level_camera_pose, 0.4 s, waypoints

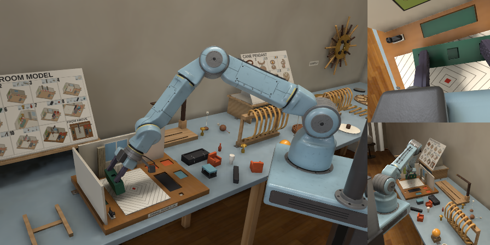R -188 618 900, -50 80 -32, -50 3 87, 68. Base. Camera 702, 3 40 92, 100 -7 0
R453654475450580468450503587068 B500500500

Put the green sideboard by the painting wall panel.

R441657469450578462442503582059
